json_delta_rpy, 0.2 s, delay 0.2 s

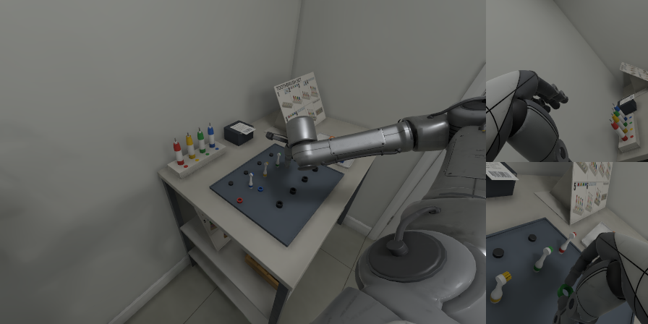R 543 -513 90, 9 3 -99, 56 -83 3, 6, tips 17 35 122, 18 68 124, 7 47 74, -11 45 66. L 561 224 370, 42 -51 -75, -44 61 -66, 104, tips 9 10 133, 25 -112 135, 6 -113 135, -11 -113 131. Base. Head -32 37. Camera 128 -47 551, 67 -42 -61, -53 -85 0

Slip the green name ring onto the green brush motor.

{"right": {"position": {"x": 26.2, "y": 17.4, "z": 10.3}, "rotation": {"roll": 0.0, "pitch": 0.1, "yaw": 1.1}, "grip": 0.00}, "left": {"position": {"x": 0.1, "y": 0.3, "z": -0.1}}}
